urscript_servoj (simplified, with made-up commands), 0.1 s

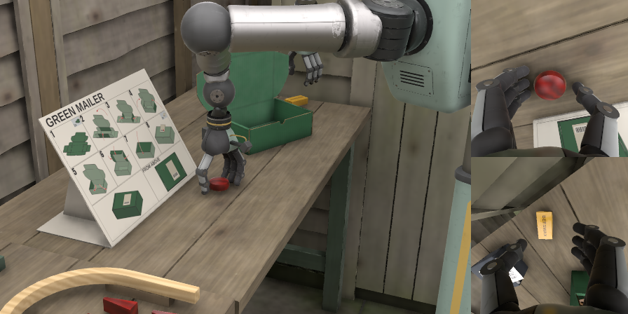R joints 102 20 -129 55 -66 20 -48, 709 -296 110, 11 -11 -99, -99 8 -11, 76, tips 0 -47 145, 23 46 146, 0 46 147, -23 45 146. L joints 100 62 -124 115 -65 -6 52, 429 345 18, 0 0 -100, -4 100 1, 72, tips 0 48 145, 23 -41 146, 0 -41 146, -23 -40 146. Torso joints 723. Base. Camera -632 1334 702, 66 -65 -39, -70 -71 1
right: servoj([1.7887, 0.3528, -2.2488, 0.9604, -1.1487, 0.3544, -0.8378])
right: rq_move(102)
right: set_thumb([0.000, -0.047, 0.145])
right: set_index([0.023, 0.046, 0.146])
right: set_middle([0.000, 0.046, 0.147])
right: set_ring([-0.023, 0.045, 0.146])
left: servoj([1.7400, 1.0879, -2.1644, 2.0058, -1.1378, -0.1133, 0.9102])
left: rq_move(110)
left: set_thumb([0.000, 0.048, 0.145])
left: set_index([0.023, -0.041, 0.146])
left: set_middle([0.000, -0.041, 0.146])
left: set_ring([-0.023, -0.040, 0.146])
set_torso([0.723])
set_base([0.000, 0.000, 0.0000])

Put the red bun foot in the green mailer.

right: servoj([1.7882, 0.3520, -2.2492, 0.9589, -1.1487, 0.3552, -0.8383])
right: set_thumb([0.000, -0.048, 0.144])
right: set_middle([0.000, 0.047, 0.147])
right: set_ring([-0.023, 0.046, 0.146])
left: servoj([1.7375, 1.0861, -2.1644, 2.0038, -1.1358, -0.1146, 0.9106])
left: rq_move(127)
left: set_thumb([0.000, 0.044, 0.145])
left: set_index([0.023, -0.036, 0.146])
left: set_middle([0.000, -0.036, 0.146])
left: set_ring([-0.023, -0.035, 0.146])
set_base([0.000, 0.000, -0.0005])
